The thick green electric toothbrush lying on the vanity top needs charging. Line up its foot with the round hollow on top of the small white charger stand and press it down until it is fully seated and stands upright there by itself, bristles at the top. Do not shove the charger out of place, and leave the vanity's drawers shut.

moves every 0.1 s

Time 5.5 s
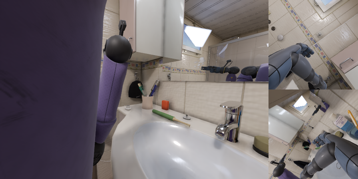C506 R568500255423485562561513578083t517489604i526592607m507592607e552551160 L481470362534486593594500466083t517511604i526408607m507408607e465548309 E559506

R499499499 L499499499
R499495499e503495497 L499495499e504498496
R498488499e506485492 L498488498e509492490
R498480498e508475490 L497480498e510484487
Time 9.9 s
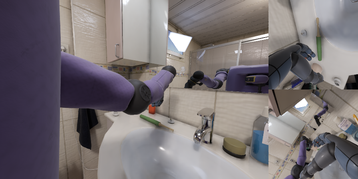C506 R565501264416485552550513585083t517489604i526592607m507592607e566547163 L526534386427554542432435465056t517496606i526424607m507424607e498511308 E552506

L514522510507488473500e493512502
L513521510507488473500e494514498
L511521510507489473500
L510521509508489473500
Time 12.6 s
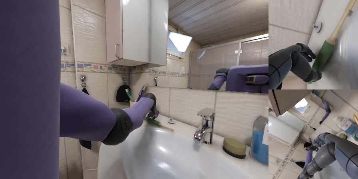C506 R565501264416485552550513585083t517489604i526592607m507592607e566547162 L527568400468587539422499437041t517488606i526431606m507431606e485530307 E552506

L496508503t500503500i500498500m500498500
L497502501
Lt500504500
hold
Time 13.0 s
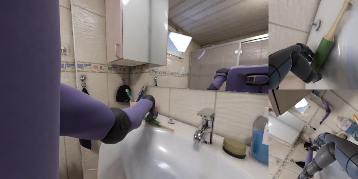C506 R565501265416485552550513585083t517489604i526592607m507592607e566547163 L527570401468587539422500437045t517490605i526430606m507430606e484530308 E552506

hold
Lt500494500i500505500m500505500
hold
hold
Lt500496500i500504500m500504500
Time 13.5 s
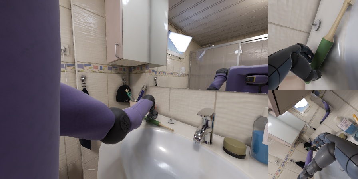C506 R565501265416485552550513585083t517489604i526592607m507592607e566547163 L527570401468587539422500437035t517485605i526434606m507434606e484530308 E552506

Lt500497500i500504500m500504500
Lt500497500i500504500m500504500
Lt500497500i500504500m500504500
Lt500496500i500504500m500504500
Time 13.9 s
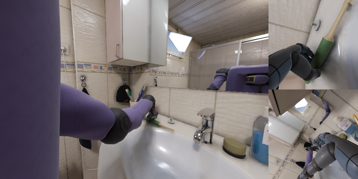C506 R565501265416485552550513585083t517489604i526592607m507592607e566547163 L527570401468587539422500437027t517482605i526439606m507439606e484530308 E552506

Li500504500m500504500
Lt499500500i500500501m500499500
Lt501489498i500506498m500503499
Lt502478494i500514495m500507498
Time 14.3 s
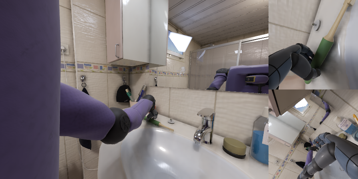C506 R565501265416485552550513585083t517489604i526592607m507592607e566547163 L527570401468587539422500437024t517480606i526440606m507440606e484530308 E552506

L499497499t503471490i500519492m500510497
L498489500t503473490m500510497
L496479500500500498500t503472489i500521491m500512496e499500502
L492471501500498494500
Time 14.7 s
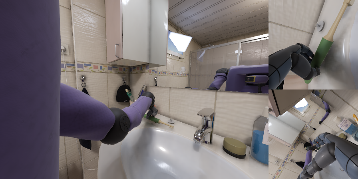C506 R565501264416485552550513585083t517489604i526592607m507592607e566547163 L526564401470587538422501437022t517478605i526441606m507441606e484530308 E552506

L487467503499496490500
L483463505498493483500
L479463506498491478500
L475465507498490476500e507495498
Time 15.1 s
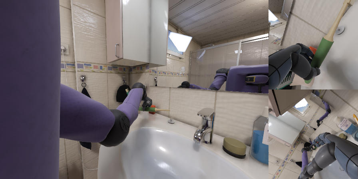C506 R565501264416485552550513585083t517489604i526592607m507592607e566547163 L519549404491594534433519428022t517478605i526441606m507441606e484531307 E552506

L472468509498489476500e520483496
L470473508497489476500e529471497
L470478507497490477500e529461501
L470481508497490478500e524453507
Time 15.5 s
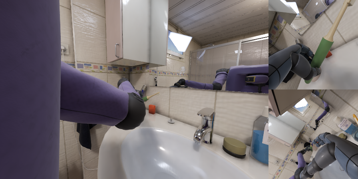C506 R565501265416485552550513585083t517489604i526592607m507592607e566547163 L507538408521593531456537418022t517478605i526441606m507441606e494519306 E552506

L470484508497490479500e516448513
L469487508497490478500e507444518
L467488508497490477500e496442524
L465489509497490477500e484444528
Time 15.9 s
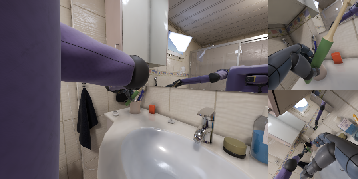C506 R565501264416485552550513585083t517489604i526592607m507592607e566547163 L493532413546582533483544412022t517478605i526441606m507441606e498495314 E552506

L464491509497490476500e473451530
L463493510497490475500e464459531
L462496510497490476500e459470529
L460498511497490477500e456482527
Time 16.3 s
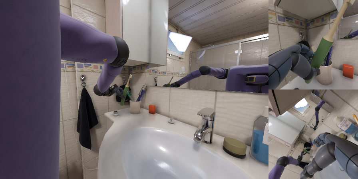C506 R565501264416485552550513585083t517489604i526592607m507592607e566547162 L478529418568562539513541410022t517478605i526441606m507441606e483477327 E552506

L459500512498491478500e456493523
L460504511498491480500e459501519
L464505510498492483500e464506515
L471505508499494487500e471509511
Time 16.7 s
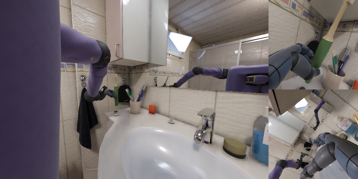C506 R565501265416485552550513585083t517489604i526592607m507592607e566547162 L462531424578542546535531412022t517478605i526441606m507441606e465476335 E552506

L478505506499496491500e479510507
L486503503499498495500e487507504
hold
hold
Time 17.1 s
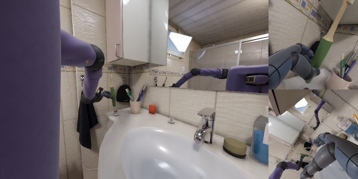C506 R565501265416485552550513585083t517489604i526592607m507592607e566547162 L456533426579538548540528413022t517478605i526441606m507441606e458478338 E552506

hold
hold
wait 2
L501498498
hold
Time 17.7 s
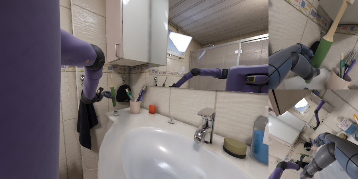C506 R565501265416485552550513585083t517489604i526592607m507592607e566547162 L457533426579538548539528412022t517478605i526441606m507441606e459478338 E552506

hold
L500498498
hold
L501500498
L505513499e496509501
L508525501499500501500e491516503
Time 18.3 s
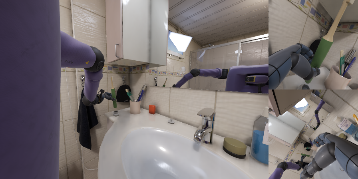C506 R565501265416485552550513585083t517489604i526592607m507592607e566547163 L459538426579538548539528412022t517478605i526441606m507441606e458480338 E552506

L505522501e492515502
L501512499e496511501
L500505497e498506500
L500503496e498503500
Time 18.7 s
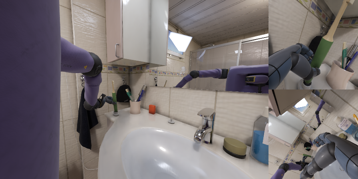C506 R565501264416485552550513585083t517489604i526592607m507592607e566547162 L460544426579539547539528412022t517478605i526441606m507441606e456485338 E552506

L500501497499500500500
L500500498497500501500
L500498502493500500500
L500497506488500500500
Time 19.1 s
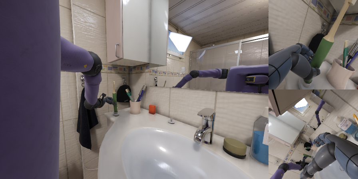C506 R565501265416485552550513585083t517489604i526592607m507592607e566547162 L460545427579543544539520410022t517478605i526441606m507441606e455484338 E552506

L500497510486500500500
L500498511485500500500e499499500
L499499509487500500500e500504501
L500501507491500501500e501507500
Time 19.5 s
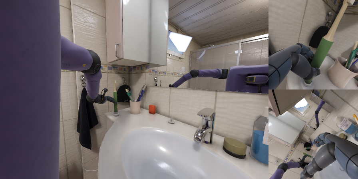C506 R565501265416485552550513585083t517489604i526592607m507592607e566547163 L460545431579551534539502408022t517478605i526441606m507441606e454482339 E552506

L499503503495500501500e501509500
L499504499
L499505498e504510499
L500506499e505512499
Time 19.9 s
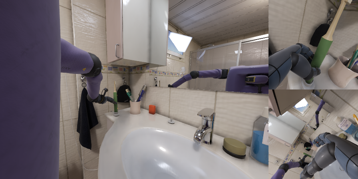C506 R565501265416485552550513585083t517489604i526592607m507592607e566547163 L460547432579553533539499408022t518478605i526441606m507441606e455485339 E552506

hold
hold
L499501498
L499499498
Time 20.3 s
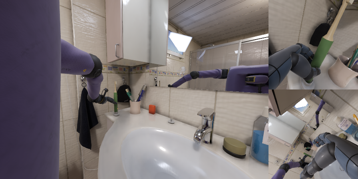C506 R565501265416485552550513585083t517489604i526592607m507592607e566547163 L460547432578553533539499408022t518479605i526441606m507441606e456486339 E552506

hold
hold
hold
hold
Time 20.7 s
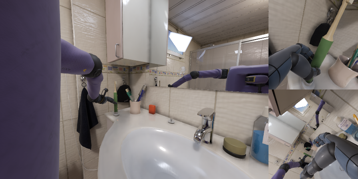C506 R565501265416485552550513585083t517489604i526592607m507592607e566547163 L460547432578553532539499408022t518479605i526441606m507441606e456486339 E552506

hold
hold
hold
hold
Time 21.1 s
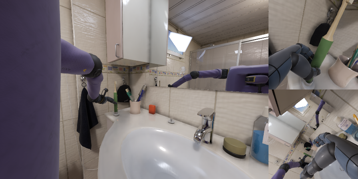C506 R565501265416485552550513585083t517489604i526592607m507592607e566547163 L460547432578553533539499408022t518479605i526441606m507441606e456486339 E552506

hold
hold
Lt501472489
hold
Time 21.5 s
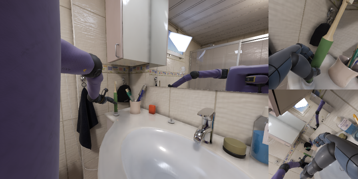C506 R565501265416485552550513585083t517489604i526592607m507592607e566547163 L460547432578553532539499408022t517479605i526441606m507441606e456486339 E552506

hold
hold
hold
Lt501485496i500510496m500506498
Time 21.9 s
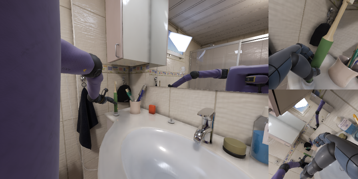C506 R565501265416485552550513585083t517489604i526592607m507592607e566547163 L460547432578553532539499408022t517479605i526441606m507441606e456486339 E552506

Lt501500500i500500499m500501500
Lt500502500i500498500m500498500
Lt500504500i500496500m500496500
Lt499510500i500489500m500489500
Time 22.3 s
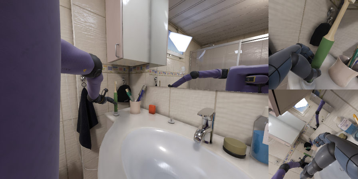C506 R565501265416485552550513585083t517489604i526592607m507592607e566547163 L460547432578553532539499408029t518482606i526438606m507438606e456486338 E552506

Lt499516499i500485500m500487500
Lt499511500i500490500
Lt500505500
hold
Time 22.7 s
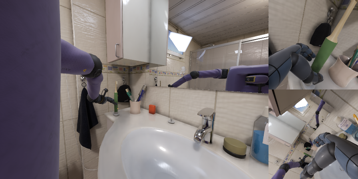C506 R565501265416485552550513585083t517489604i526592607m507592607e566547163 L460547432578553533539499408052t517495605i526427606m507427606e456486338 E552506

Lt500499500
L496496496
L489493493
L480490485
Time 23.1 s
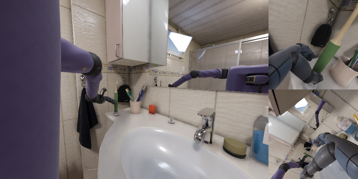C506 R565501265416485552550513585083t517489604i526592607m507592607e566547162 L456546430578553533539499408052t517494605i526426606m507426606e455485338 E552506

L471487476
L467484469
L469483465
L474484465e501482498
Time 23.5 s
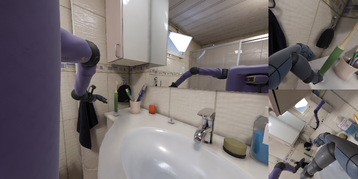C506 R565501264416485552550513585083t517489604i526592607m507592607e566547162 L444540419578553533539500408052t517494605i526426606m507426606e454475338 E552506

L481486470
L489490480
L495495491
hold
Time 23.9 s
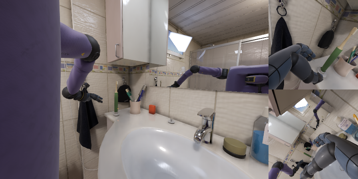C506 R565501265416485552550513585083t517489604i526592607m507592607e566547163 L438537410578553533539500408052t517494605i526426606m507426606e454470338 E552506

hold
hold
hold
hold
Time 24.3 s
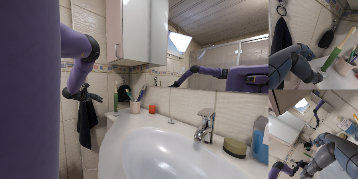C506 R565501265416485552550513585083t517489604i526592607m507592607e566547163 L438537410578553533539500408052t517494605i526426606m507426606e454470337 E552506

hold
hold
hold
hold
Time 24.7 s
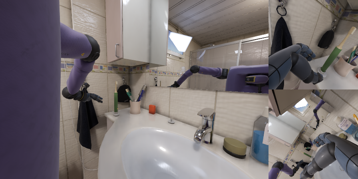C506 R565501265416485552550513585083t517489604i526592607m507592607e566547163 L438537410578553533539500408052t517494605i526426606m507426606e454470337 E552506

hold
hold
hold
hold
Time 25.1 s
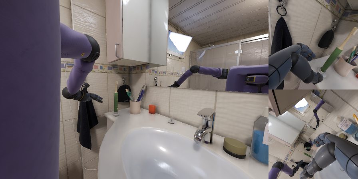C506 R565501265416485552550513585083t517489604i526592607m507592607e566547163 L438537410578553533539500408052t517494605i526426606m507426606e454470337 E552506

hold
hold
hold
hold
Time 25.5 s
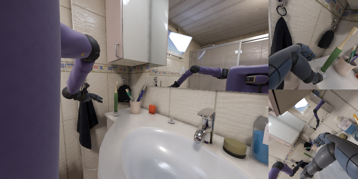C506 R565501265416485552550513585083t517489604i526592607m507592607e566547163 L438537410578553533539500408052t517494605i526426606m507426606e454470337 E552506

hold
hold
hold
hold
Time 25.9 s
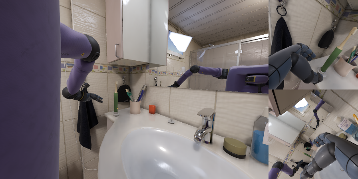C506 R565501265416485552550513585083t517489604i526592607m507592607e566547163 L438537410578553533539500408052t517494605i526426606m507426606e454470337 E552506

hold
hold
hold
hold
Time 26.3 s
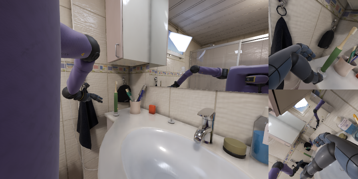C506 R565501265416485552550513585083t517489604i526592607m507592607e566547163 L438537410578553533539500408052t517494605i526426606m507426606e454470337 E552506

hold
hold
hold
hold
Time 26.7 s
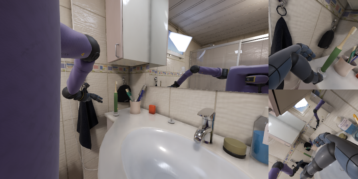C506 R565501265416485552550513585083t517489604i526592607m507592607e566547163 L438537410578553533539500408052t517494605i526426606m507426606e454470337 E552506

hold
hold
hold
hold
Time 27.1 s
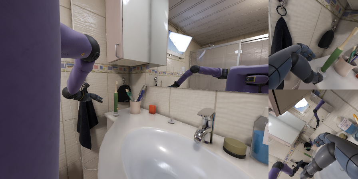C506 R565501265416485552550513585083t517489604i526592607m507592607e566547163 L438537410578553533539500408052t517494605i526426606m507426606e454470337 E552506

hold
hold
hold
hold
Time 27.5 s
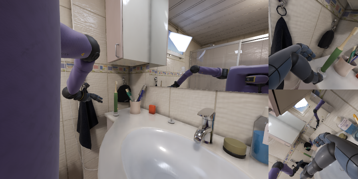C506 R565501265416485552550513585083t517489604i526592607m507592607e566547163 L438537410578553533539500408052t517494605i526426606m507426606e454470337 E552506

hold
hold
hold
hold
